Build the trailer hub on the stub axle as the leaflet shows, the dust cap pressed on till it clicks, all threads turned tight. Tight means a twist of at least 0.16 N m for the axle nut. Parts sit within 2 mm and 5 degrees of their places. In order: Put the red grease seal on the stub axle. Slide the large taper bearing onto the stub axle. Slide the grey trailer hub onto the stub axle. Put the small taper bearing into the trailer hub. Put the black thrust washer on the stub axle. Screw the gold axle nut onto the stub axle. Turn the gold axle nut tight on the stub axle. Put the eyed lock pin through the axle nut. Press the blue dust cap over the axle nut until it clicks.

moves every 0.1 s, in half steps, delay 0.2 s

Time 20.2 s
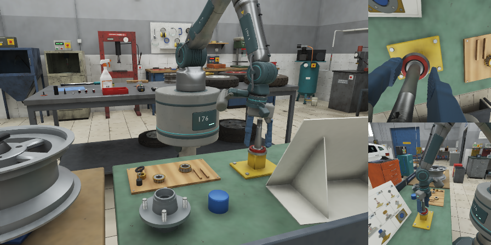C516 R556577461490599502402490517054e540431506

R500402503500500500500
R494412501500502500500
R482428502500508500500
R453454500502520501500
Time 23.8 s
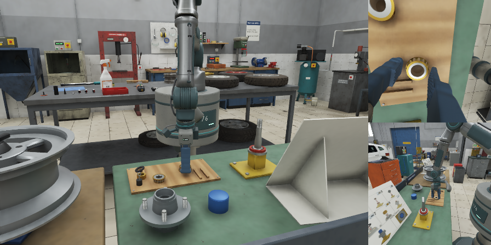C516 R498600462500599516498484599054e501448485

hold
R500498503500502500460
R500498503500502500460
R499498502500500500460
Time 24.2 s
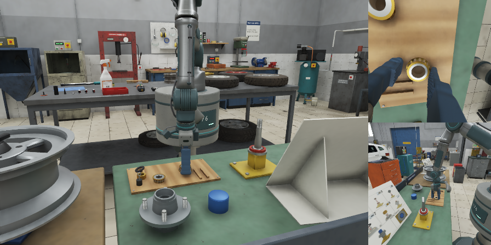C516 R499600461500599516499484599054e501448485

R499496502500500500460
R500498503500500500490
R502498501500500500490
R502496501498500499490
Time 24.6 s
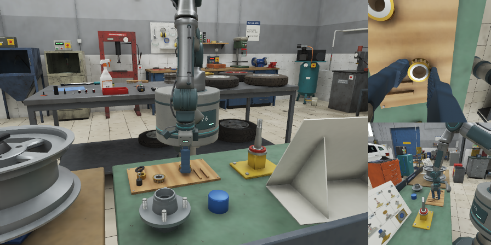C516 R498600461500599516499484599043e501448485

hold
hold
R500498503
hold
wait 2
